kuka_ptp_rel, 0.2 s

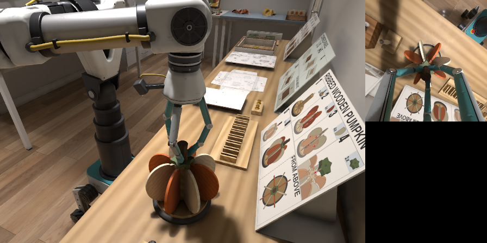R joints 108 58 -95 89 -84 95 113, 564 -310 954, 0 0 -100, -14 99 -1, 16, tips 0 -16 199, 14 6 199, -8 10 198. Torso joints 282. Camera 757 -675 1303, -40 75 -53, 88 48 1

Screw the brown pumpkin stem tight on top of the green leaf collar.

PTP_REL {A1 -0.02, A2 -0.01, A3 0.01, A4 -0.11, A5 -0.01, A6 0.01, A7 -0.10}
GRIP(16.0)
SET_thumb({thumb_x 0.0, thumb_y -5.4, thumb_z 3.0})
SET_index({index_x 9.8, index_y -0.7, index_z 5.0})
SET_middle({middle_x 0.6, middle_y 9.5, middle_z 4.0})
